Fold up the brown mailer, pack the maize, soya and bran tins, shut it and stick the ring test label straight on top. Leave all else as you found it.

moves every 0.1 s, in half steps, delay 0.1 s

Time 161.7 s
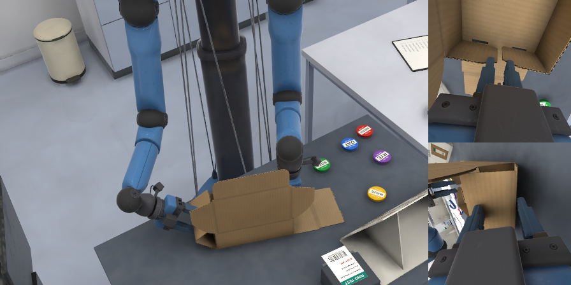C544 R454836507578563504439576476056e419795583 L523838524498600501482498598019e529798600

R505502496500500500500
R490512493502498487500
R484518492503498481500
R484518492504498483500
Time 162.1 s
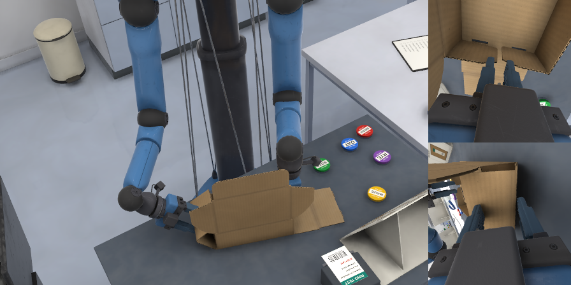C544 R453837507581558505445580477056e417794582 L523838524498600502482498598019e529798600

R488510492500500500500
R493502496499502516500
R496498495497504522500
R496498495497504522516
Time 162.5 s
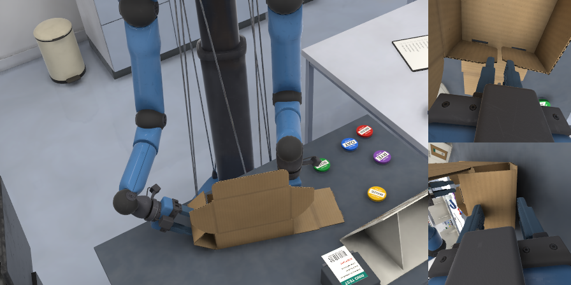C544 R450837506578563504439576477056e417794582 L523838524498600502482498598019e529798599

R494504494497502515500
R494510494499500504522
R496512492
R496512492501500498500
